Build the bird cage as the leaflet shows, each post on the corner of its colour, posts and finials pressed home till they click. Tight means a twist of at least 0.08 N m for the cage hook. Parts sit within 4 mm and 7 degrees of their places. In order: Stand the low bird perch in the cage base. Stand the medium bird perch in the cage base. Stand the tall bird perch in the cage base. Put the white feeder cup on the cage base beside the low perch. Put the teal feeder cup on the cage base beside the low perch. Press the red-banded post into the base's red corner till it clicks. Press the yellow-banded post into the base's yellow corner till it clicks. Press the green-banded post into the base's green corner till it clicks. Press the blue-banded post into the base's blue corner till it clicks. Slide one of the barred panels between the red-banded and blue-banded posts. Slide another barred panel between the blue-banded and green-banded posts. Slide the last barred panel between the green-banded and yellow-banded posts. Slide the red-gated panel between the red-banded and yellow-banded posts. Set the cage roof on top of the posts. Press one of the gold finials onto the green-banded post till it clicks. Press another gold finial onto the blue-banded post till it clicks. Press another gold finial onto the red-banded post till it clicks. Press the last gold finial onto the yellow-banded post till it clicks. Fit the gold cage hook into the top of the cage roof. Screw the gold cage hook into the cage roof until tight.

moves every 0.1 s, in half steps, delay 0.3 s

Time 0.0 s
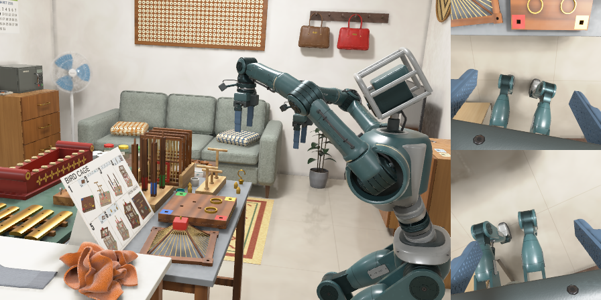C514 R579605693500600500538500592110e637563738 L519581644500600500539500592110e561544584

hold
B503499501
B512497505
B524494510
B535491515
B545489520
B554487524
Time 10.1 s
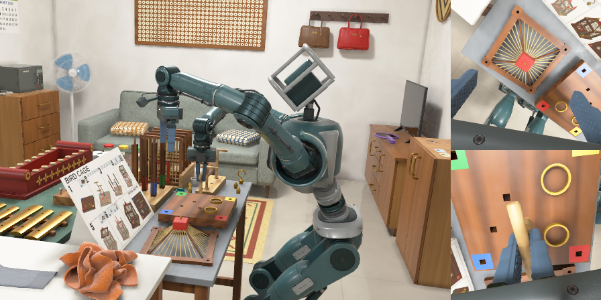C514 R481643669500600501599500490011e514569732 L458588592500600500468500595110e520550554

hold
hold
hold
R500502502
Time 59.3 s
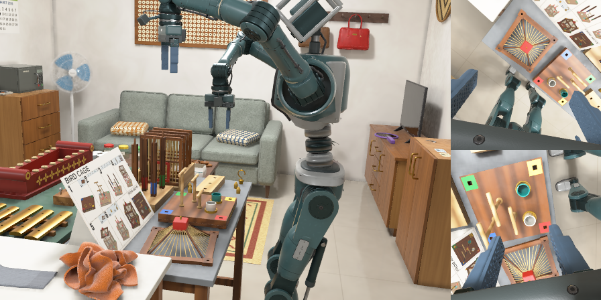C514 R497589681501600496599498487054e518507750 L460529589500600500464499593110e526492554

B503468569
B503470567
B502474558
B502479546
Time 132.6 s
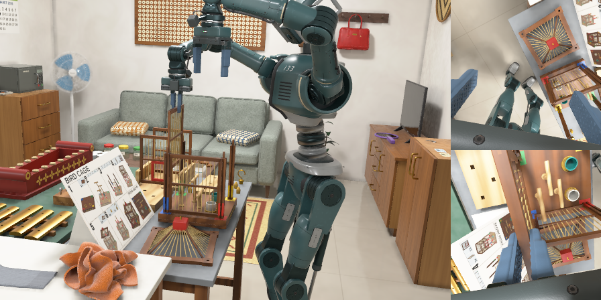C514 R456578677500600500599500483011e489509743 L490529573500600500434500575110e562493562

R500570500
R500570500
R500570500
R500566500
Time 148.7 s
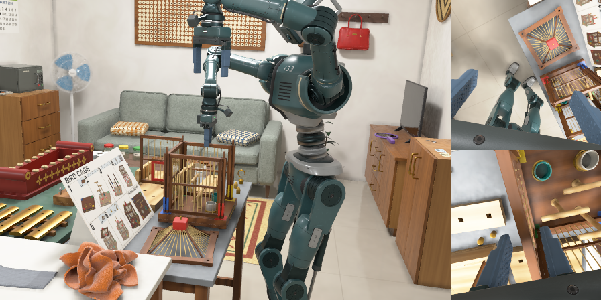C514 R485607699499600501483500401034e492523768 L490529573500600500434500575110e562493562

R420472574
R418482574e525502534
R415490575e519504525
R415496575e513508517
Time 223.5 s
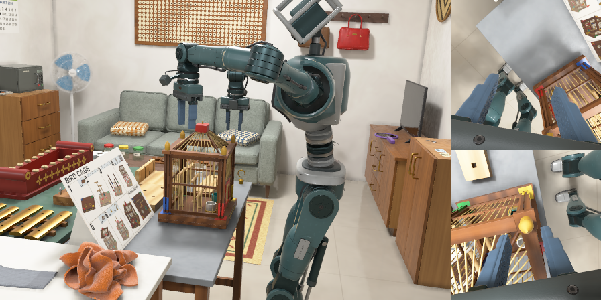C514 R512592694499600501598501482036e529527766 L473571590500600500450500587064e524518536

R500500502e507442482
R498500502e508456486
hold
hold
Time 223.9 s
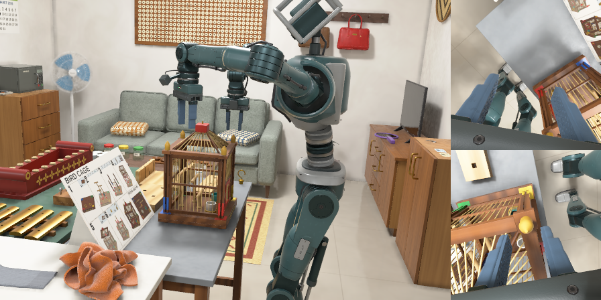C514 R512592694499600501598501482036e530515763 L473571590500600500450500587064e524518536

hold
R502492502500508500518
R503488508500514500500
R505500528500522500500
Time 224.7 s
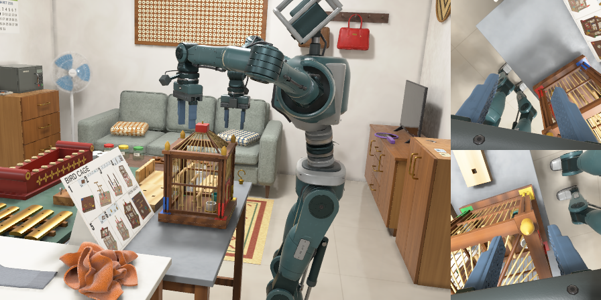C514 R513593699499600500595501467054e535513767 L473571590500600500450500587064e524518536

R515562593500530500500e578560561
R515562593500530500500e585572553
R515562595502530500500e590568546
R513562593502530500500e585560533
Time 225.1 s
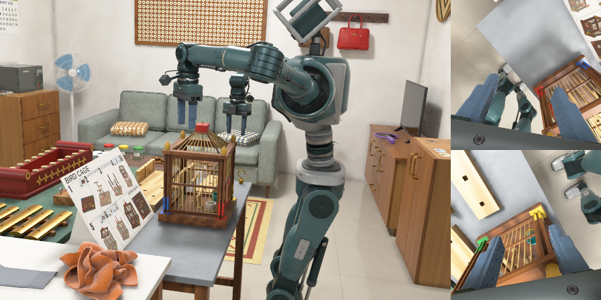C514 R516605719499600500585501447054e550524780 L473571590500600500450500587064e524518535

R513560591500530500500e582546524
R513560593500530500500
R513560593502530500500
R515562593502530500500
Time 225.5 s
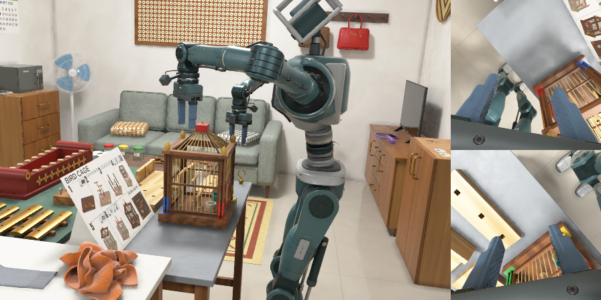C514 R519617737500600501572500431054e569537788 L473571590500600500450500587064e524518536

R515562593500530500500
R513562593500530502500
R513564591500530502500
R511570573502530500500e504518497
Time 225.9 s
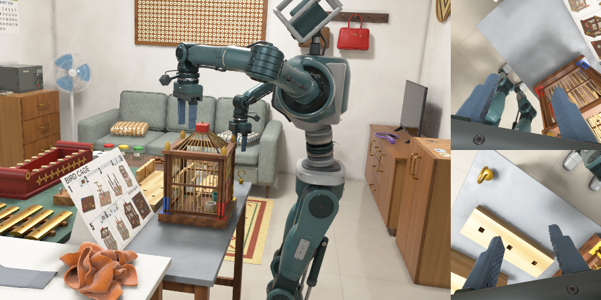C514 R523631759501600501553500415054e580541789 L473571590500600500450500587064e524518535

R508574553502528500500
R505566528500522500500
R500548510500516502500
R500524502
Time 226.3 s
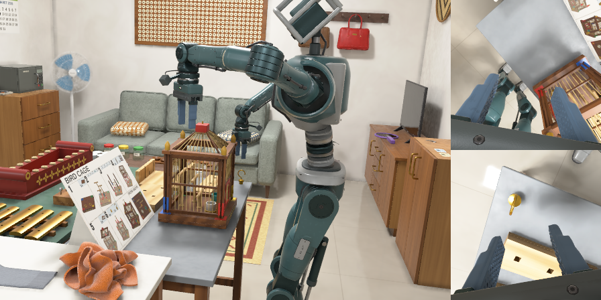C514 R526644774501600501536500407054e581545789 L473571590500600500450500587064e524518535

hold
R500500500
hold
R500504500
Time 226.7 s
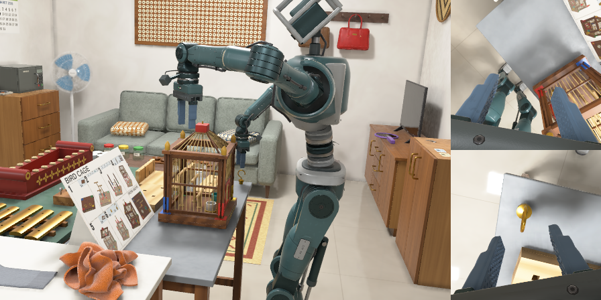C514 R526653776501600501527501404054e578546789 L473571590500600500450500587064e524518536

R504518501500498500500
R507536503500496500500
R509552502500496500500
R509560502500496500500
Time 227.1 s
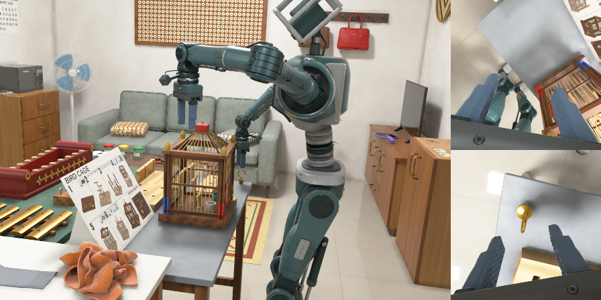C514 R526654776501600501527501404054e578547789 L473571590500600500450500587064e524518536

R506558501
R504554499500498500500
R502546500
R500538500
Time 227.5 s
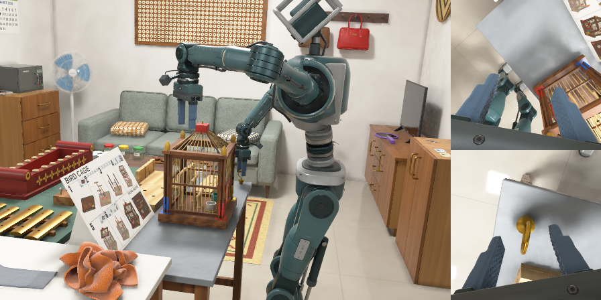C514 R528666777501600501530501405054e572552788 L473571590500600500450500587064e524518536

R500522500
hold
hold
hold
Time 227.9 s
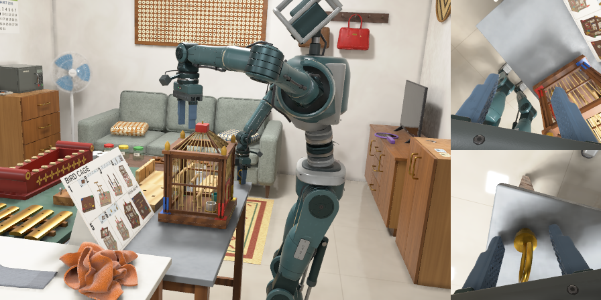C514 R528674777501600501530500405054e567556786 L473571590500600500450500587064e524518536

R500500500500500500460
R500500500500500500460
R500500500500500500460
R500500500500500500460
R500500500500500500465
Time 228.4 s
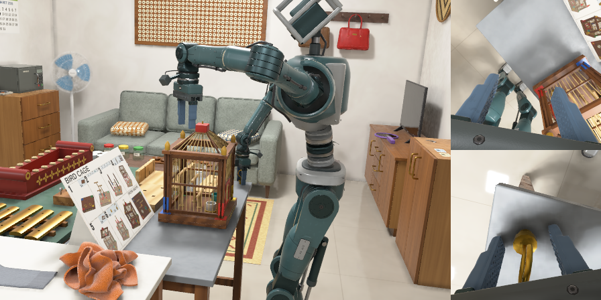C514 R528674777501600501530501405044e567556786 L473571590500600500450500587064e524518536

hold
hold
hold
R500490500
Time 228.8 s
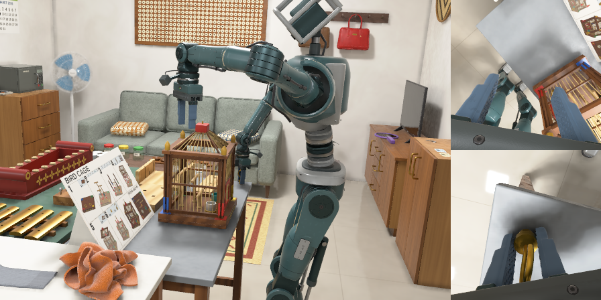C514 R528674777501600501530501405025e567556786 L473571590500600500450500587064e524518536

R500474500
R498450498500504500500
R495426493500506500500
R489416476500508500500
R479420451500510500500
R470428434500512498500
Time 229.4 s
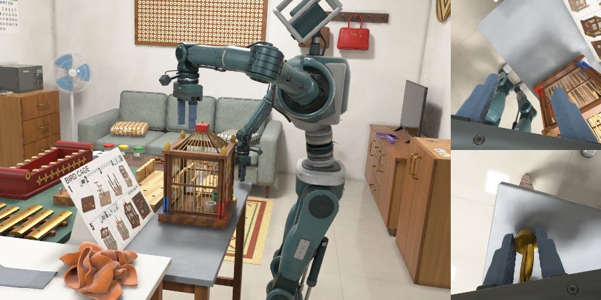C514 R528667776501600501529501404025e573551788 L473571590500600500450500587064e524518536

R466430427500510498500
R466432425500510500500
R467432423500510500500
R468432425500510500500
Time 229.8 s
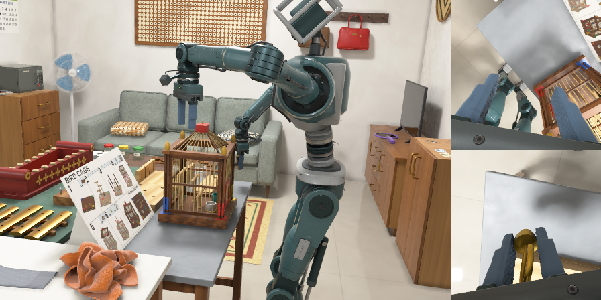C514 R523650766501600501521501402025e575547789 L473571590500600500450500587064e524518536

R465432423498510500500
R466434425498510498500e447486489
R466432425500510498500
R466432427500510500500
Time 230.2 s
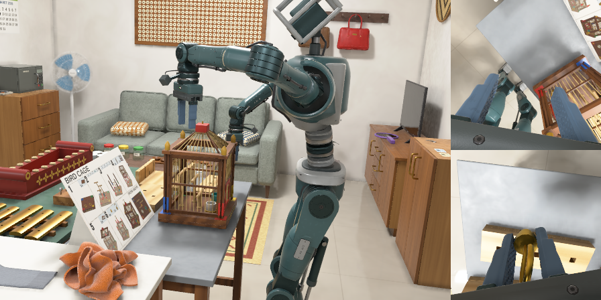C514 R515635750500600502514502401025e568546788 L473571590500600500450500587064e524518536

R468432425500510500500
R468432425500510500500
R466432425500512500500
R466432425500512500500e430472464 Le500500500
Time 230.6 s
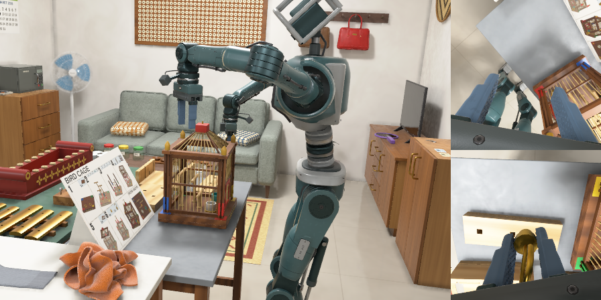C514 R508621734500600501506501400025e556543784 L473571590500600500450500587064e524518536

R466432425500510500500e429468456
R466432425500510500500e435466455
R468432425498510500500
R468432425498510500500
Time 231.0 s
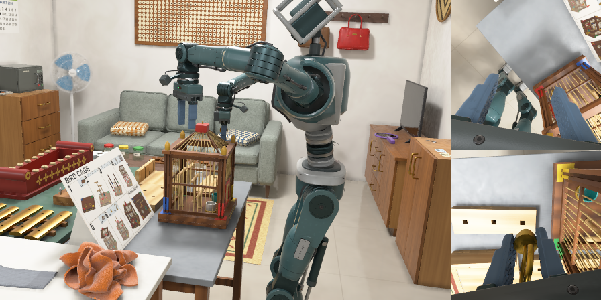C514 R501606718500600501498501400025e541537776 L473571590500600500450500587064e524518536

R466430425500510500500
R466432425500510500500
R466432425500510500500
R468432425500510500500
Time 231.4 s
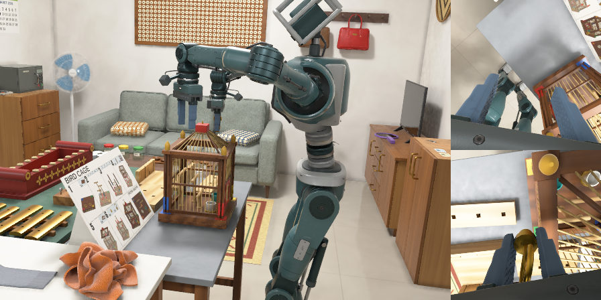C514 R494592702500600500491500400025e528530765 L473571590500600500450500587064e524518536

R468432427500510500500
R469448431498512500500
R469472432498512500500
R476500449500510500500
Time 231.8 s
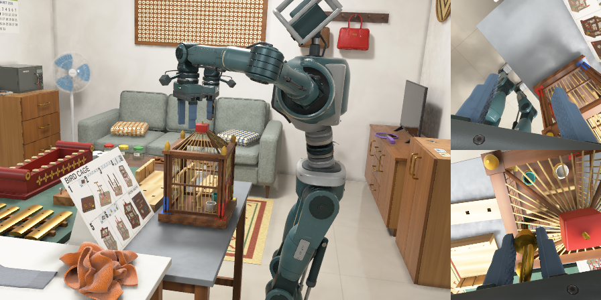C514 R487577686500600501483501401025e518523750 L473571590500600500450500587064e524518536

R489522474500508502500
R497528494498484502500
R500514502498444500500
R500504502500416500500e498504502
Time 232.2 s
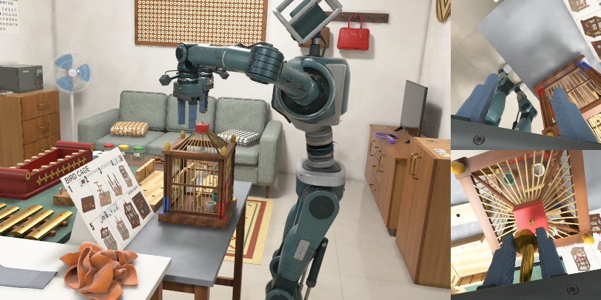C514 R481573673501600500476501403025e514522740 L473571590500600500450500587064e524518536

R500500500500406500500
R500500500500404500500
R500500500500406500500
R500500500500406500500
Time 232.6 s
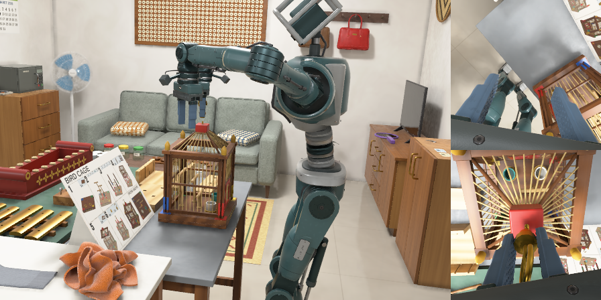C514 R481576673500600500518500402025e513524740 L473570590500600500450500587064e524518536

R500500500500406500500
R500498500500404500500
R500500500500406500500
R500500500500406500500
